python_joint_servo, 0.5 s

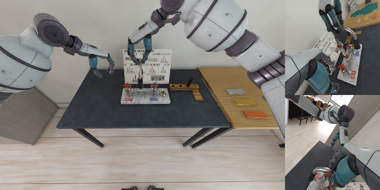R joints 106 36 -64 103 103 -77 -23, 652 15 1155, -1 2 -100, 0 100 2, 11, tips 21 41 153, 33 72 154, 9 72 154. L joints 78 57 -37 120 77 -80 7, 644 211 1085, 0 0 -100, -71 70 0, 40, tips 21 -28 153, 34 -88 155, 9 -88 155. Torso joints 458. Base. Head 0 50. Camera 204 0 1412, 64 0 -76, 0 -100 0
right.servo_j([1.852, 0.622, -1.116, 1.804, 1.793, -1.337, -0.401])
right.gripper.move(0.011)
right.move_thumb(0.021, 0.041, 0.153)
right.move_index(0.033, 0.072, 0.154)
right.move_middle(0.009, 0.072, 0.154)
left.servo_j([1.355, 0.986, -0.644, 2.098, 1.344, -1.404, 0.125])
left.gripper.move(0.040)
left.move_thumb(0.021, -0.028, 0.153)
left.move_index(0.034, -0.088, 0.155)
left.move_middle(0.009, -0.088, 0.155)
torso.move(0.458)
base.move(0.000, 0.000, 0.000)
head.move(0.002, 0.871)

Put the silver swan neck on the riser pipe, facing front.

right.servo_j([1.854, 0.600, -1.117, 1.728, 1.867, -1.380, -0.467])
right.gripper.move(0.000)
right.move_thumb(0.023, 0.056, 0.148)
right.move_index(0.032, 0.064, 0.152)
right.move_middle(0.008, 0.066, 0.152)
left.servo_j([1.353, 0.986, -0.645, 2.097, 1.344, -1.403, 0.124])
left.move_thumb(0.021, -0.027, 0.153)
